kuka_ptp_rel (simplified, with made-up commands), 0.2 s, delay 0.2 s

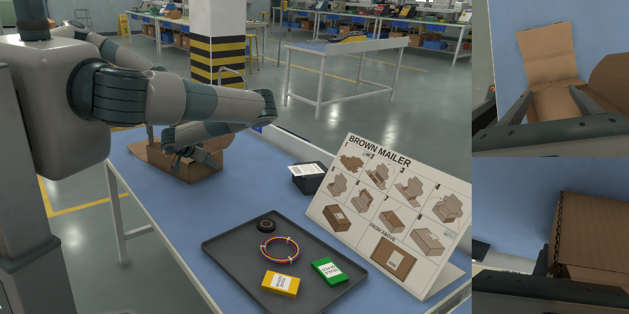R joints 77 17 -120 114 -161 93 -56, 612 -78 36, 75 -14 -65, 16 99 -2, 12. L joints 96 33 -118 99 92 -65 -37, 602 184 92, -2 0 -100, 98 -21 -2, 95. Torso joints 754. Base. Camera -416 -827 684, 76 48 -43, 54 -84 1

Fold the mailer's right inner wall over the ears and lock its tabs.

R: PTP_REL {A1 -0.82, A2 -0.52, A3 -0.79, A4 -1.01, A5 -1.66, A6 0.47, A7 0.69}
R: GRIP(8.6)
L: PTP_REL {A1 -0.05, A2 -0.06, A3 0.02, A4 -0.17, A5 0.08, A6 -0.02, A7 -0.13}
L: GRIP(96.3)
